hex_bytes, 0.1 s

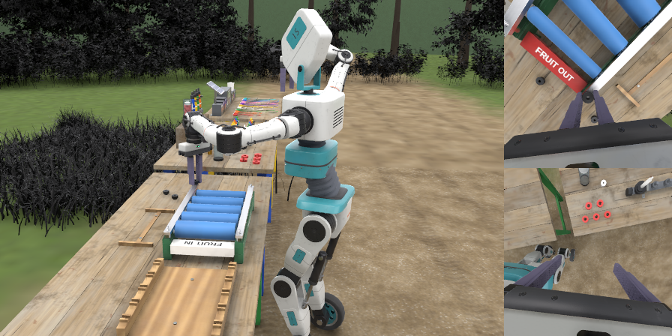R 191 294 2404, 0 100 0, 41 0 91, 128. L -226 604 1769, 0 100 0, -69 0 -73, 27. Base. Camera 721, 0 29 96, 100 -1 0

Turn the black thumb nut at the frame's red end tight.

800800800800800800000800800800800800800AC5800800800
